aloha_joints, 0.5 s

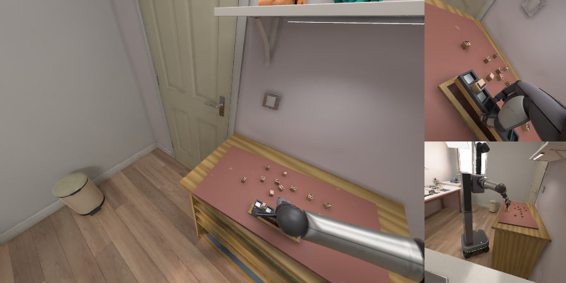R joints 115 81 44 142 -143 -79 101, 383 -240 924, 0 -1 -100, 87 -50 1, 15, tips 15 20 104, 12 58 105, 6 37 53, -9 36 47. Torso joints 806. Base. Head 0 40. Camera 135 -2 1488, 77 0 -64, 0 -100 0
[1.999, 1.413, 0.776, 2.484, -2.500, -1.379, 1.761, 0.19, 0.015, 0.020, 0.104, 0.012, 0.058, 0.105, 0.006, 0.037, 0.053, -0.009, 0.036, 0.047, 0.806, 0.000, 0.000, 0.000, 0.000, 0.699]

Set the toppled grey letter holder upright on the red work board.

[1.952, 1.376, 0.756, 2.464, -2.547, -1.368, 1.832, 0.00, 0.015, 0.039, 0.099, 0.015, 0.039, 0.099, 0.006, 0.037, 0.053, -0.009, 0.035, 0.047, 0.806, 0.000, 0.000, 0.000, 0.001, 0.700]
